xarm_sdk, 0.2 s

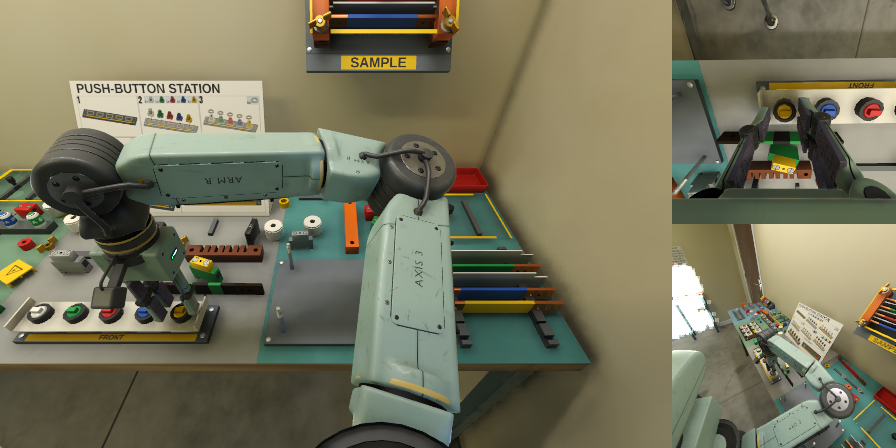R 373 362 68, -1 -1 -100, -36 93 0, 35. Base. Camera 233 31 484, 67 27 -69, 38 -93 0
arm.set_servo_cartesian([373.0, 362.1, 68.3, -179.9, -0.4, -158.7])
arm.set_gripper_position(248)
base.move(0.0, 0.0, 0.0)

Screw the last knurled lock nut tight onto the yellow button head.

arm.set_servo_cartesian([373.0, 362.1, 64.3, -179.9, -0.4, -130.7])
base.move(0.0, 0.2, 0.0)
